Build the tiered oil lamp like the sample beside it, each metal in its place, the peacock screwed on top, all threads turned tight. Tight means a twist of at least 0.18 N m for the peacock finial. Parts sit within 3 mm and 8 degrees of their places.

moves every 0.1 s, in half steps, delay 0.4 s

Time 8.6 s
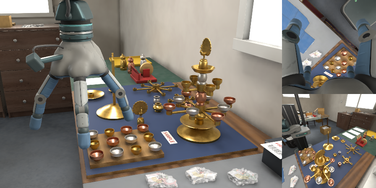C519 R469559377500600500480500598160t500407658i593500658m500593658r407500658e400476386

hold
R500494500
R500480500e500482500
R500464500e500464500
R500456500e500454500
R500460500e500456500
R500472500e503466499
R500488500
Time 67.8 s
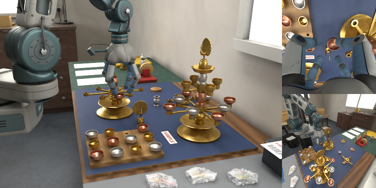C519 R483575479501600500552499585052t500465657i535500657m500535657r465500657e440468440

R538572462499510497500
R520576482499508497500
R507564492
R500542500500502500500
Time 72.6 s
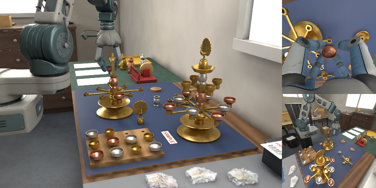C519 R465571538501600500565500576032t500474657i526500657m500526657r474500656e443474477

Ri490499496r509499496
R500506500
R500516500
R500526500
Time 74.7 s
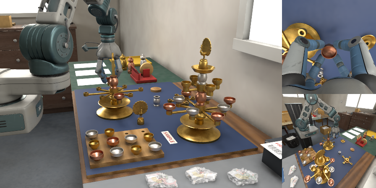C519 R465583538500600500565500576036t500473657i528500657m500528658r472500657e444477482

R500476500r499500501
R501450498
R500420496
R501402491
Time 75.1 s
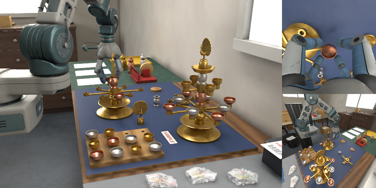C519 R465583538500600500565500576050t500466657i534500657m500535658r466500657e444477482

R502394480
R505396468498498499500t500499501i501500500m500501500r499500500
R508402451
R508412435499496502500
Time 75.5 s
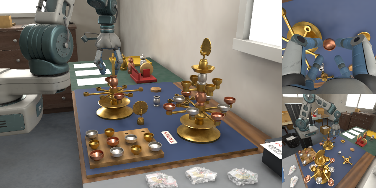C519 R465571537500600500565499576050t500466657i535500657m500535658r465500658e443474478

R510424420
R512436409499496502500
R511450402
R513462396497496501500
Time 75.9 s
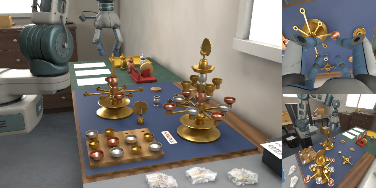C519 R466550529501600500564499577052t500465658i535500657m500535658r465500658e439469466

R515474393497496501500
R515488393498496499500
R513506392498494499500e471498423
R513522392499494502500
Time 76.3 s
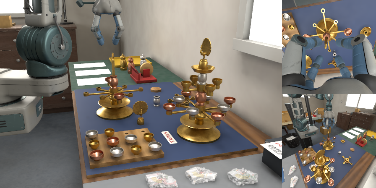C519 R469537510500600501562499578052t500465658i535500657m500536658r464500658e435466449

R512540398499496502500
R511554407500496500500
R509568417498496499500
R508578423498496499500
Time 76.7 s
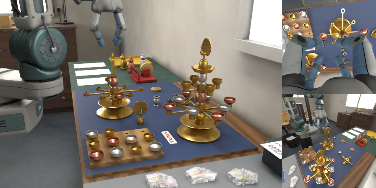C519 R471536487501600500559499581052t500465658i535500657m500536658r464500658e428466432

R508584431500496500500
R507586432500496500500
R507588432498496499500
R508588435498496499500
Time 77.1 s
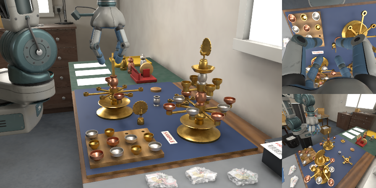C519 R473546470500600500556500583052t500465658i535500657m500536658r464500658e422466421

R508586435500496500500e531504499
R507586437500496500500e540510496
R505584440e543516498
R505580452499496497500e546520501
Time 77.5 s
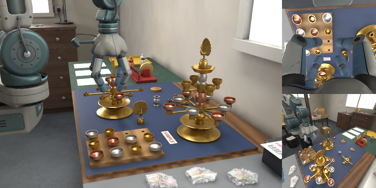C519 R475567454500600500553500585052t500465658i535500657m500536658r464500658e422465420

R504568470
R500550484
R500526496500500500500
hold
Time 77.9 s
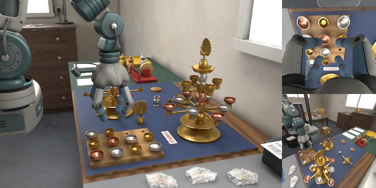C519 R477585441499600500551500586052t500465658i535500657m500536658r464500658e430467420

hold
hold
hold
hold
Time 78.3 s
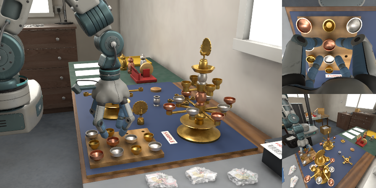C519 R477594438500600500550500587052t500465658i535500657m500536658r464500658e438471422

R500520500
R500542500t500507500i494500500m500494500r507500500
R502550501t500513500i488500500m500488500r513500500
R503542499t500513500i488500500m500488500r513500500
R501524498t500506500i490500500m500493500r506500500
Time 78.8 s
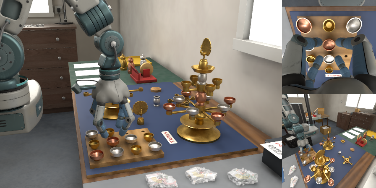C519 R477595438500600500550500587052t500465658i535500657m500536658r464500658e438471422

R500510500t500503498i497500499m500496498r504500498
Rt500506497i492500496m500490496r508500496
Rt500509496i488500494m500486494r513500494
Rt500510496i486500494m500485494r514500494
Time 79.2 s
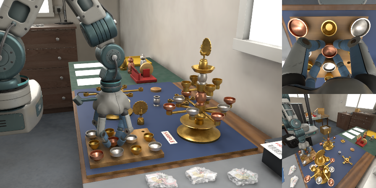C519 R477604438500600500550500587036t500474659i528500658m500529659r473500659e446474425

R500488500t500509496
R500464500
R500438507
R503418518500502500500
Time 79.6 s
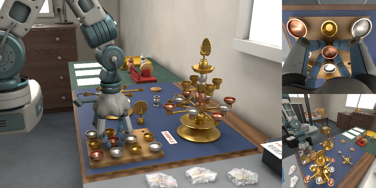C519 R477604438500600500550500587035t500475658i528500658m500529658r474500658e446475425

R512418539500506500500
R520432568500510500500
R526444590500512500500
R527452600499512502500
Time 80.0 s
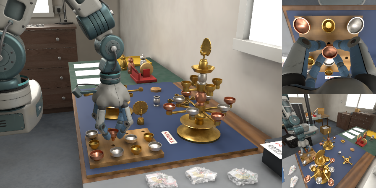C519 R477595438500600500550500586035t500475657i527500658m500529658r474500658e441472423

R528456602502512501500
R530460603502514501500i487501494r512501495
R529464605500514500500
R529472608500512500500t500508497i487501494m501485494r512501495
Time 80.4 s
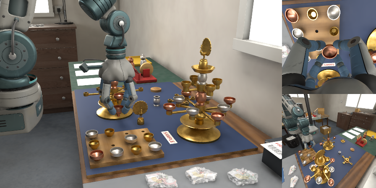C519 R482581453501600500556500583035t500475657i527500658m500529658r474500658e434468425

R531480609500512500500i487501495m501485494r513501495
R531488609500514500500i487501495m501485494r513501495e539522567
R531494609501514498500i487501495m501485494r512501495
R529500608501512498500i486502494m501485493r512502495
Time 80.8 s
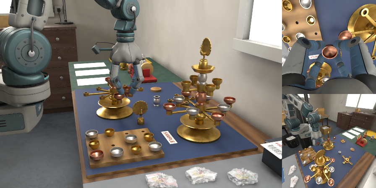C519 R487573475500600500564500577035t500475657i527500657m500529658r474500658e440469435

R529502605501512498500i486502494m501485493r512502495
R525504596501510498500i486502494m501485493r512502495
R520508572503508499500i487502494m501485494r512502495
R512516542503506499500i487502494m501485494r512502495
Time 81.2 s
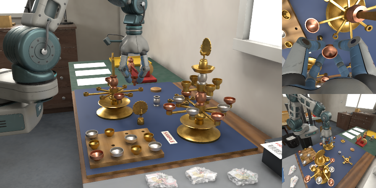C519 R494570498500600499571501570035t500475658i527500658m500529658r474500658e449473450

R508518518i487502494m501485494r512502495
Ri487502495m501485494r512502495
R500502500500500500500i487502495m501485494r512502495
Ri487502495m501485494r512502495
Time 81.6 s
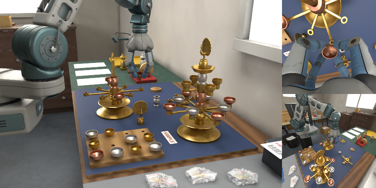C519 R499572516500600500576500565035t500475658i527500657m500529658r474500658e455478465

Ri486502494m501485494r512502495
R500500500i486502494m501485494r512502495
R498512499i486502494m501485494r512502495
R499524497i486502494m501485494r512502495
R499530497t500507497i486502494m501485494r512502495
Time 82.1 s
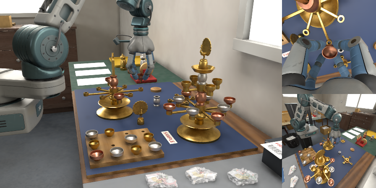C519 R499574518500600500577500564035t500475658i527500657m500529658r474500658e457480467

R498530499i486502494m501485494r512502495
R498528499i487502494m501485494r512502495
R500524500i487502494m501485494r512502495
R500514500i487502495m501485494r512503495
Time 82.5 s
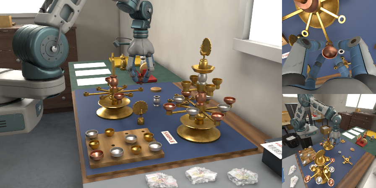C519 R499577518500600500577500564035t500475658i527500657m500529658r474500658e457480468

Ri487503495m501485494r512503495
R500500500i487503495m501485494r512503495
Ri486503494m501485493r512503495
Ri486503494m502485493r512503495
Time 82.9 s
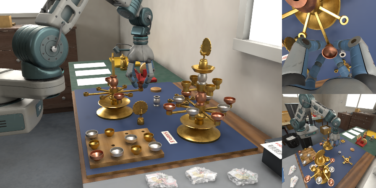C519 R499583517500600500577500564035t500475657i527500657m500529658r474500658e459482469

Ri486503495m502485494r512503495
Rt500504499i493501498m501492498r506501498
Rt500501500i501500500m500500501r501500500
Rt500498500i502500500m500502500r498500500
Rt500496500i504500500m500504500r496500500
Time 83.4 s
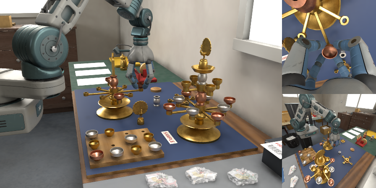C519 R499583517500600500577500564035t500475657i527500657m500529657r474500658e459482470

Rt500491499i507500499m500507499r491500499
hold
Rt500495500i503500500m500502500r496500500
Rm500499500r499500500
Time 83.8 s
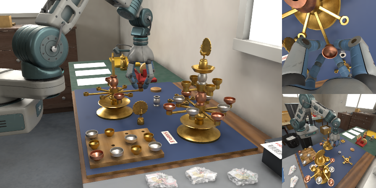C519 R499583517500600500577500564037t500474658i529500658m500530658r473500658e459482470

R500488500
R498464499
R496446491m500501500r499500500
R494438478500498500500m500501500
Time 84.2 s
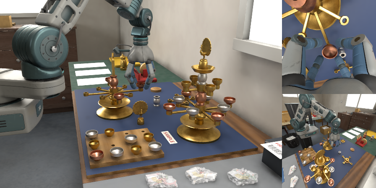C519 R499583517500600500577500564052t500465657i535500657m500536658r465500657e459482470

R488448453500496500500
R481470426500492500500
R474490406500492500500
R472502398499490502500
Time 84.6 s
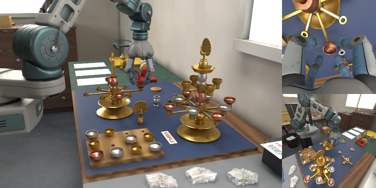C519 R499577517500600500577500564051t500465658i535500657m500535658r465500658e457480467

R469508396499490502500
R470510394499490502500
R470512394500490500500
R469516396500490500500
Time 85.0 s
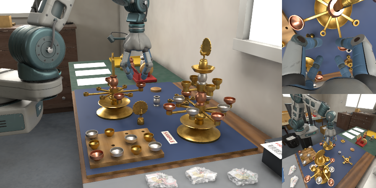C519 R495570503501600501574499568052t500465658i535500657m500536658r464500658e450473455

R468520397497490501500
R467522399497490501500
R467526399499490502500
R467528399499490502500
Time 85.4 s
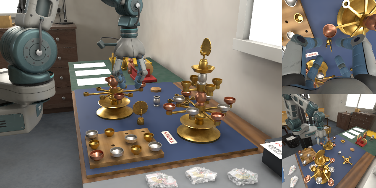C519 R490571483500600501569499572052t500465658i535500657m500536658r464500658e442469439

R466532401500490500500
R465534403500490500500
R465536403500490500500e473506456
R465536403497490501500e474510457
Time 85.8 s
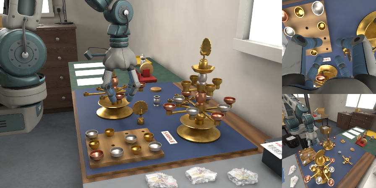C519 R482577459500600500562500578052t500465658i535500657m500536658r464500658e434467427

R464534407498492499500e476512462
R469532414500492500500e476508465
R478532436500494500500
R487532460500496500500
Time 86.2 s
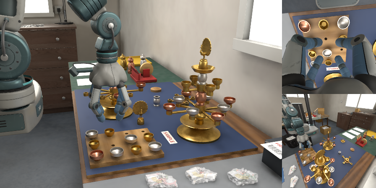C519 R474584438500600501556499583052t500465658i535500657m500536658r464500658e428467418

R494526483
hold
hold
hold
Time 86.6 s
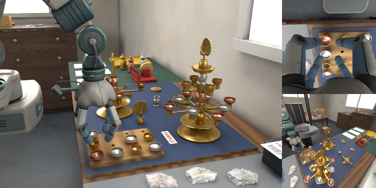C519 R468590422500600500552500586052t500465658i535500657m500536658r464500658e424469411

hold
R501520498
R503540499t500506500i494500500m500493500r506500500e532518505
R503550499499498502500t500512500i488500500m500487500r512500500e538526506
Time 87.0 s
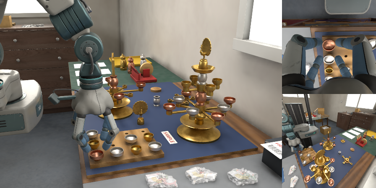C519 R467594418500600500551499586052t500465658i535500657m500536658r464500658e426470410

R500542500t500512500i488500500m500487500r512500500e537522508
R500526500t500502499i498500499m500497499r503500499e523512504
Rt500503497i495500497m500493496r506500497
Rt500507496i490500495m500488494r511500495
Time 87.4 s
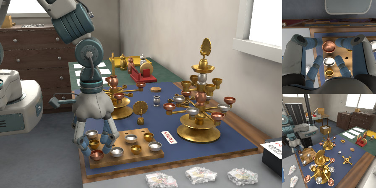C519 R467598418500600500551500586050t500466658i534500657m500535658r465500658e429472411

Rt500508497i488500495m500487494r512500495
hold
R500488500
R500468500
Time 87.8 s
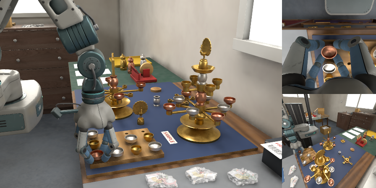C519 R467604418499600500550500587037t500473657i528500657m500528658r472500658e434475412

R500450504
R497440510
R492444530
R485456556
